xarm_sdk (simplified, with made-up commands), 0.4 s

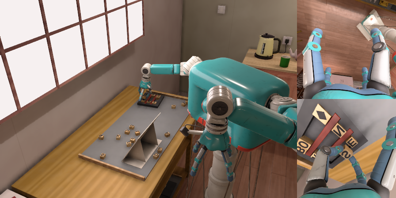R 31 -768 67, 7 -9 -99, 60 -79 11, 22, tips 0 -19 123, 96 0 108, 0 17 123, -98 0 106. L 464 319 462, 0 0 -100, 0 -100 0, 126, tips 0 73 123, 73 0 123, 0 -73 123, -73 0 123. Base. Camera 957 747 1043, -47 -73 -49, -84 54 -2
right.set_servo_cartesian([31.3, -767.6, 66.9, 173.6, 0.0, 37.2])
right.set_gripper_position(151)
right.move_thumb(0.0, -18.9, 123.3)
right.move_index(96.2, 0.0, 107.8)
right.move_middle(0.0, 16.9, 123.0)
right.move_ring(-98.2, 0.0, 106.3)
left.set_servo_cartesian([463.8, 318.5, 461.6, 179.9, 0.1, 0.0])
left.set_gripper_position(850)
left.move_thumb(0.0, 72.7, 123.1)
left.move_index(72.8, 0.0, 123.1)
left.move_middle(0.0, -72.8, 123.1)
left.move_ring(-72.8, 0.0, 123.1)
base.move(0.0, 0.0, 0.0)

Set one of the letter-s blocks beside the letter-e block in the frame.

right.set_servo_cartesian([31.3, -766.8, 55.3, 174.3, 0.1, 38.1])
right.set_gripper_position(52)
right.move_thumb(0.0, -13.0, 120.7)
right.move_index(98.4, 0.0, 105.8)
right.move_middle(0.0, 8.4, 119.1)
right.move_ring(-97.9, 0.0, 106.7)
left.set_servo_cartesian([463.7, 318.5, 461.6, 179.9, 0.1, 0.0])
